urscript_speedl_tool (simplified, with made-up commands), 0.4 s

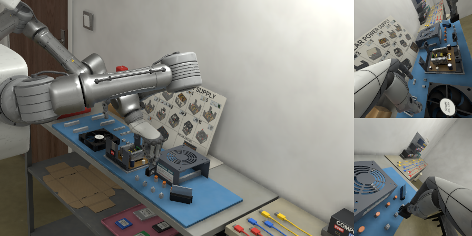R -11 795 1416, 7 99 -9, 81 -11 -58, 0, tips 17 43 134, 18 54 135, 7 49 68, -11 47 60. L -173 812 1783, 0 100 0, -99 0 15, 46, tips 12 -8 134, 16 -93 135, 7 -47 80, -11 -44 71. Base. Camera 922, 4 41 91, 100 -9 0

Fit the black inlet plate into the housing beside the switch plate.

right: speedl(in_tool([0.016, -0.063, -0.026, 0.02, -0.09, 0.63]), a=5)
right: rq_move(254)
right: set_thumb([0.000, 0.000, 0.000])
right: set_index([0.000, 0.000, 0.000])
right: set_middle([0.000, 0.000, 0.000])
right: set_ring([0.000, 0.000, 0.000])
left: speedl(in_tool([0.000, 0.001, 0.000, 0.00, 0.00, 0.00]), a=5)
left: rq_move(143)
left: set_thumb([0.000, 0.000, 0.000])
left: set_index([0.000, 0.000, 0.000])
left: set_middle([0.000, 0.000, 0.000])
left: set_ring([0.000, 0.000, 0.000])
set_base([0.000, 0.000, 0.000])
